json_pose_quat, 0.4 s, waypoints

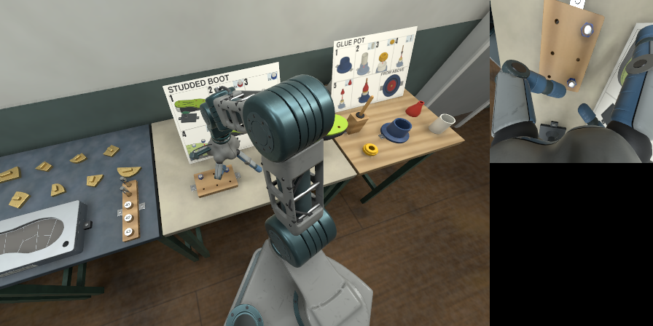R 331 426 857, 0 -1 -100, 98 22 0, 34, tips 0 -24 128, 124 0 138, 0 29 128, -124 0 138. Base. Head 25 57. Camera 3 193 1493, 49 23 -84, 43 -90 0
{"arm": {"position": [0.331, 0.426, 0.857], "rotation": [0.002, 0.626, 0.780, -0.004], "gripper": 0.034, "thumb": [0.000, -0.024, 0.128], "index": [0.124, 0.000, 0.138], "middle": [0.000, 0.029, 0.128], "ring": [-0.124, 0.000, 0.138]}, "base": [0.000, 0.000, 0.000], "head": [0.441, 1.003]}

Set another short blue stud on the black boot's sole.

{"arm": {"position": [0.331, 0.425, 0.841], "rotation": [0.000, 0.618, 0.786, -0.002], "gripper": 0.028, "thumb": [0.000, -0.022, 0.126], "index": [0.122, 0.000, 0.140], "middle": [0.000, 0.023, 0.126], "ring": [-0.123, 0.000, 0.140]}}
